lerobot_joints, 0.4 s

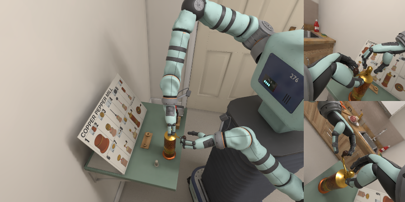R joints 115 37 -135 101 23 10 80, 446 -43 1058, 1 0 -100, 29 96 0, 27, tips 13 20 105, 20 59 105, 6 59 105. L joints 5 15 -41 128 1 -70 123, 396 8 1061, 44 -77 -47, -87 -50 0, 32, tips 13 -17 105, 20 -62 106, 5 -62 105. Torso joints 389. Base. Camera 595 397 1686, -12 -70 -70, -98 20 -3
{"right_j1.pos": 114.5, "right_j2.pos": 37.1, "right_j3.pos": -134.8, "right_j4.pos": 101.3, "right_j5.pos": 23.2, "right_j6.pos": 10.3, "right_j7.pos": 80.1, "right_grip.pos": 33, "right_thumb_x.pos": 12.8, "right_thumb_y.pos": 19.5, "right_thumb_z.pos": 104.5, "right_index_x.pos": 20.1, "right_index_y.pos": 58.9, "right_index_z.pos": 105.1, "right_middle_x.pos": 5.6, "right_middle_y.pos": 58.7, "right_middle_z.pos": 104.9, "left_j1.pos": 4.6, "left_j2.pos": 14.6, "left_j3.pos": -41.0, "left_j4.pos": 127.7, "left_j5.pos": 1.2, "left_j6.pos": -70.0, "left_j7.pos": 122.7, "left_grip.pos": 40, "left_thumb_x.pos": 12.7, "left_thumb_y.pos": -16.8, "left_thumb_z.pos": 104.6, "left_index_x.pos": 19.9, "left_index_y.pos": -61.7, "left_index_z.pos": 105.8, "left_middle_x.pos": 5.2, "left_middle_y.pos": -62.1, "left_middle_z.pos": 105.3, "t1.pos": 388.8, "forward.pos": 0.0, "left.pos": 0.0, "turn_left.pos": 0.0}

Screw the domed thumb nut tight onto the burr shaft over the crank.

{"right_j1.pos": 108.1, "right_j2.pos": 30.0, "right_j3.pos": -131.3, "right_j4.pos": 77.6, "right_j5.pos": -13.7, "right_j6.pos": 59.4, "right_j7.pos": 52.2, "right_grip.pos": 33, "right_thumb_x.pos": 12.1, "right_thumb_y.pos": 19.3, "right_thumb_z.pos": 104.5, "right_index_x.pos": 20.1, "right_index_y.pos": 58.2, "right_index_z.pos": 105.2, "right_middle_x.pos": 5.7, "right_middle_y.pos": 58.8, "right_middle_z.pos": 104.8, "left_j1.pos": 4.5, "left_j2.pos": 14.7, "left_j3.pos": -41.1, "left_j4.pos": 127.6, "left_j5.pos": 1.1, "left_j6.pos": -69.8, "left_j7.pos": 122.8, "left_grip.pos": 40, "left_thumb_x.pos": 12.8, "left_thumb_y.pos": -16.9, "left_thumb_z.pos": 104.6, "left_index_x.pos": 19.9, "left_index_y.pos": -61.6, "left_index_z.pos": 105.9, "left_middle_x.pos": 5.2, "left_middle_y.pos": -62.0, "left_middle_z.pos": 105.3, "t1.pos": 389.4, "forward.pos": -0.1, "left.pos": 0.0, "turn_left.pos": 0.0}
